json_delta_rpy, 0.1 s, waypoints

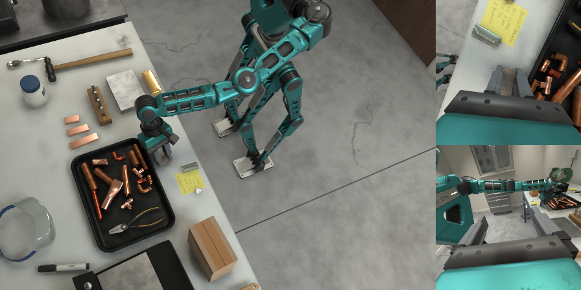R 353 -158 1171, -6 100 -7, 100 6 0, 94. L 607 356 918, -9 36 -93, 97 24 0, 27. Camera 824 953 2168, -28 -40 -87, -90 42 9

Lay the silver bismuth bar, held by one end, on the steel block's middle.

{"right": {"position": {"x": -0.1, "y": 0.1, "z": 0.1}}, "left": {"position": {"x": -6.6, "y": -2.5, "z": 20.0}, "rotation": {"roll": 0.1, "pitch": 0.0, "yaw": -6.1}, "grip": 0.00}}
